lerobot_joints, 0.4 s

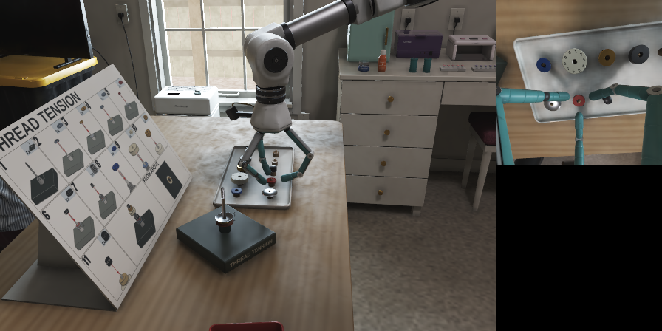R joints 70 48 -91 80 -101 71 -32, 546 -260 -2, 0 0 -100, -41 -91 0, 39, tips 0 -25 167, 22 13 168, -23 13 168. Torso joints 471. Base. Camera 300 582 494, 30 -84 -45, -95 -32 -3
{"j1.pos": 69.7, "j2.pos": 48.3, "j3.pos": -91.5, "j4.pos": 79.8, "j5.pos": -101.4, "j6.pos": 71.4, "j7.pos": -31.9, "grip.pos": 22, "thumb_x.pos": 0.0, "thumb_y.pos": -25.4, "thumb_z.pos": 167.2, "index_x.pos": 22.1, "index_y.pos": 13.0, "index_z.pos": 167.6, "middle_x.pos": -22.7, "middle_y.pos": 12.9, "middle_z.pos": 167.5, "t1.pos": 471.0, "forward.pos": 0.0, "left.pos": 0.0, "turn_left.pos": 0.0}

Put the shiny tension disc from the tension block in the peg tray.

{"j1.pos": 73.4, "j2.pos": 49.5, "j3.pos": -90.8, "j4.pos": 83.4, "j5.pos": -99.9, "j6.pos": 75.5, "j7.pos": -29.7, "grip.pos": 23, "thumb_x.pos": 0.0, "thumb_y.pos": -26.2, "thumb_z.pos": 167.2, "index_x.pos": 22.6, "index_y.pos": 12.5, "index_z.pos": 167.5, "middle_x.pos": -22.8, "middle_y.pos": 13.0, "middle_z.pos": 167.4, "t1.pos": 471.5, "forward.pos": 0.1, "left.pos": 0.0, "turn_left.pos": 0.0}
